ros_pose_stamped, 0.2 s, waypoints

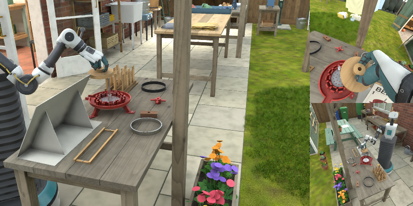R 563 -319 1036, 25 28 -93, 75 -66 0, 35, tips 15 22 124, 23 72 125, 7 72 125, -10 43 56, -22 42 51. Base. Camera 194 -1836 1509, 37 84 -40, 91 -41 -1
pose: {position: {x: 0.5634, y: -0.3185, z: 1.0365}, orientation: {x: -0.893, y: -0.407, z: -0.175, w: 0.080}}
gripper: {position: 0.0347}
thumb: {thumb_x: 0.0151, thumb_y: 0.0223, thumb_z: 0.1242}
index: {index_x: 0.0233, index_y: 0.0722, index_z: 0.1254}
middle: {middle_x: 0.0066, middle_y: 0.0719, middle_z: 0.1249}
ring: {ring_x: -0.0100, ring_y: 0.0428, ring_z: 0.0560}
little: {little_x: -0.0219, little_y: 0.0420, little_z: 0.0506}
base: {forward: 0.0000, left: 0.0000, turn_left: 0.000}

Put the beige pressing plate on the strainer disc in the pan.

pose: {position: {x: 0.5673, y: -0.3140, z: 1.0364}, orientation: {x: -0.894, y: -0.407, z: -0.172, w: 0.078}}
gripper: {position: 0.0193}
thumb: {thumb_x: 0.0169, thumb_y: 0.0377, thumb_z: 0.1211}
index: {index_x: 0.0228, index_y: 0.0634, index_z: 0.1236}
middle: {middle_x: 0.0070, middle_y: 0.0666, middle_z: 0.1238}
ring: {ring_x: -0.0102, ring_y: 0.0430, ring_z: 0.0559}
little: {little_x: -0.0211, little_y: 0.0413, little_z: 0.0511}
base: {forward: 0.0001, left: 0.0000, turn_left: 0.000}
